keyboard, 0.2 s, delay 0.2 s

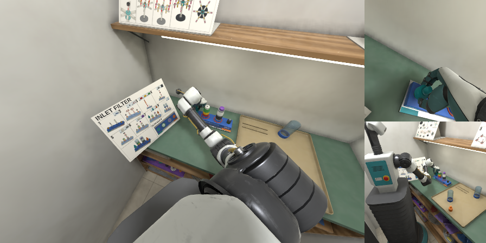R 100 591 589, 0 100 0, 54 0 84, 27, tips 14 25 124, 24 68 125, 6 67 125, -10 43 56, -22 42 51. Base. Head -38 50. Camera 669, 0 77 63, 100 -1 0

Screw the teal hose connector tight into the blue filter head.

> r1 q1 x15 thumb 0 -3 1 index 1 3 1 middle 0 2 1
